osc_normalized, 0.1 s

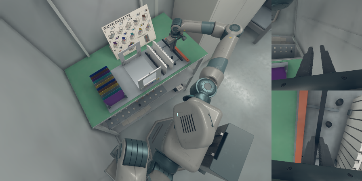R 408 -609 920, 0 0 -100, 42 91 0, 11. L 248 285 1304, 24 37 -90, 6 92 39, 20. Base. Camera 147 148 1948, 29 -25 -92, -83 -54 -12

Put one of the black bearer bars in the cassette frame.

[0.019, 0.043, 0.121, -0.004, 0.002, 0.028, 1.00, 0.000, 0.000, 0.000, 0.000, 0.000, 0.000, 0.69, 0.000, 0.000, 0.000]
